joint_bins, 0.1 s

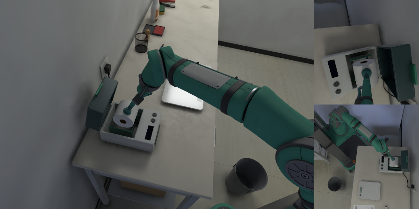R joints 81 30 5 71 -6 65 33, 221 -710 168, 22 -30 -93, 65 -67 37, 0. Torso joints 516. Camera 425 -289 813, -40 -48 -79, -84 54 9

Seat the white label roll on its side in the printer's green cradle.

127 130 130 128 130 123 129 0 128
